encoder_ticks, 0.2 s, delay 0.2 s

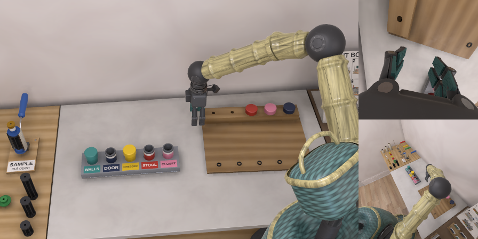R joints 134 19 25 95 -40 -52 -25, 798 -180 118, 1 1 -100, -84 54 0, 66. Torso joints 550. Base. Camera -207 633 1551, 54 -39 -75, -59 -81 0
3574,2268,2337,3132,1588,1457,1768,66,550,0,0,2048

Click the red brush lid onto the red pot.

3616,2356,2281,3178,1546,1456,1721,66,549,0,0,2048
